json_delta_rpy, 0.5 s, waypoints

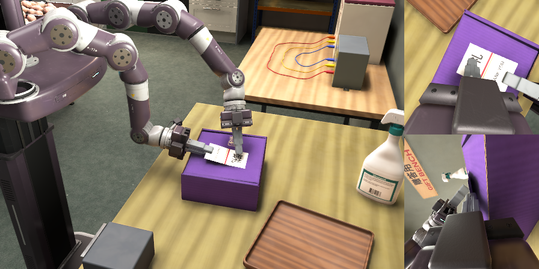R 557 26 982, 98 7 -16, -16 -1 -99, 0. L 649 44 993, 27 -52 -81, -93 -36 -8, 0. Base. Camera 833 -945 1659, -25 82 -52, 95 30 2

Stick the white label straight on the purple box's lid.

{"right": {"position": {"x": 0.3, "y": 0.3, "z": 0.1}, "rotation": {"roll": -0.1, "pitch": 0.2, "yaw": 0.2}}, "left": {"position": {"x": -0.2, "y": -1.2, "z": -13.9}, "rotation": {"roll": 0.0, "pitch": -0.1, "yaw": 0.1}}, "base": {"forward": 0.0, "left": 0.2, "turn_left": 0.0}}
